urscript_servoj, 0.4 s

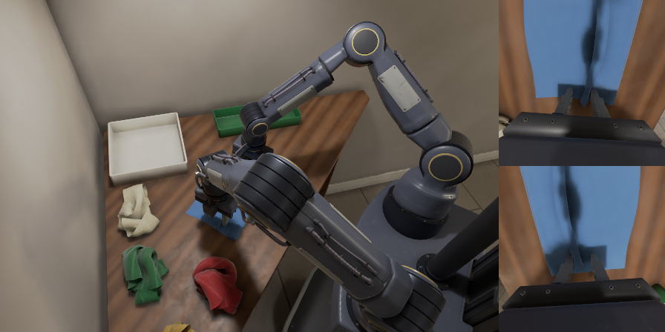R joints 1 58 25 86 -50 57 -40, 518 -68 27, 0 0 -100, 100 0 0, 34. L joints -7 51 4 89 -32 48 -57, 516 116 28, 0 0 -100, -100 0 0, 34. Torso joints 461. Base. Camera 223 521 889, 28 -55 -78, -86 -50 4
servoj([0.0182, 1.0059, 0.4428, 1.5045, -0.8805, 1.0012, -0.7064]) # right
rq_move(176) # right
servoj([-0.1228, 0.8922, 0.0740, 1.5605, -0.5511, 0.8346, -0.9924]) # left
rq_move(176) # left
set_torso([0.461])
set_base([0.000, 0.000, 0.0000])

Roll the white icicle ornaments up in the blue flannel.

servoj([0.0024, 0.9824, 0.4614, 1.4610, -0.8510, 1.0581, -0.7336]) # right
servoj([-0.1320, 0.8702, 0.0921, 1.5137, -0.5317, 0.9040, -1.0114]) # left
set_base([0.000, 0.000, 0.0005])
